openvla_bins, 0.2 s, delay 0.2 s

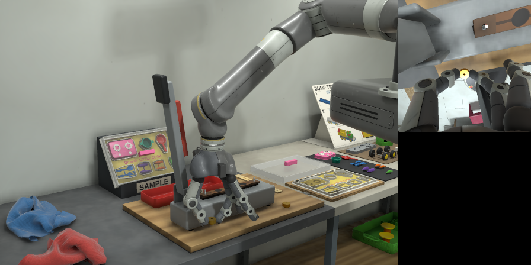R 32 210 1195, 0 97 22, 93 -8 36, 18, tips 0 -22 175, 30 94 176, 0 19 178, -30 103 174. Camera 543, 1 -97 -23

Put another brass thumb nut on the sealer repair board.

129 135 130 128 128 128 5 128 128 128 128 128 128 128 128 128 128 128 128
